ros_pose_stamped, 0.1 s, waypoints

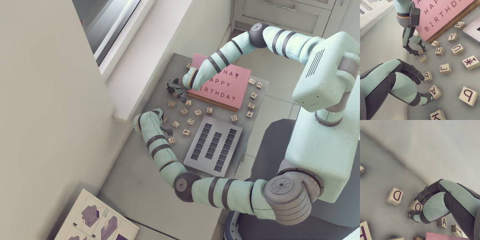R 579 -183 14, 0 0 -100, 97 -25 0, 21, tips 13 22 105, 18 56 105, 4 56 105. L 569 -9 56, 0 0 -100, -29 96 0, 32, tips 13 -16 105, 18 -62 105, 4 -61 105. Base. Camera 134 608 1403, 24 -43 -87, -92 -39 -6
right_pose: {position: {x: 0.5790, y: -0.1827, z: 0.0139}, orientation: {x: 0.789, y: 0.614, z: 0.000, w: 0.002}}
right_gripper: {position: 0.0213}
right_thumb: {thumb_x: 0.0129, thumb_y: 0.0218, thumb_z: 0.1049}
right_index: {index_x: 0.0177, index_y: 0.0557, index_z: 0.1053}
right_middle: {middle_x: 0.0035, middle_y: 0.0557, middle_z: 0.1054}
left_pose: {position: {x: 0.5688, y: -0.0093, z: 0.0560}, orientation: {x: 0.145, y: -0.989, z: 0.002, w: 0.002}}
left_gripper: {position: 0.0325}
left_thumb: {thumb_x: 0.0129, thumb_y: -0.0165, thumb_z: 0.1046}
left_index: {index_x: 0.0177, index_y: -0.0616, index_z: 0.1054}
left_middle: {middle_x: 0.0036, middle_y: -0.0615, middle_z: 0.1053}
base: {forward: 0.0000, left: 0.0000, turn_left: 0.000}

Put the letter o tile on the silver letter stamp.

right_pose: {position: {x: 0.5790, y: -0.1827, z: 0.0159}, orientation: {x: 0.789, y: 0.614, z: 0.000, w: 0.001}}
right_gripper: {position: 0.0060}
right_thumb: {thumb_x: 0.0130, thumb_y: 0.0253, thumb_z: 0.1034}
right_index: {index_x: 0.0177, index_y: 0.0546, index_z: 0.1045}
right_middle: {middle_x: 0.0036, middle_y: 0.0555, middle_z: 0.1045}
left_pose: {position: {x: 0.5687, y: -0.0095, z: 0.0559}, orientation: {x: 0.145, y: -0.989, z: 0.002, w: 0.002}}
left_gripper: {position: 0.0324}
left_thumb: {thumb_x: 0.0130, thumb_y: -0.0166, thumb_z: 0.1047}
left_index: {index_x: 0.0176, index_y: -0.0603, index_z: 0.1056}
left_middle: {middle_x: 0.0036, middle_y: -0.0614, middle_z: 0.1053}
base: {forward: -0.0002, left: 0.0000, turn_left: 0.000}
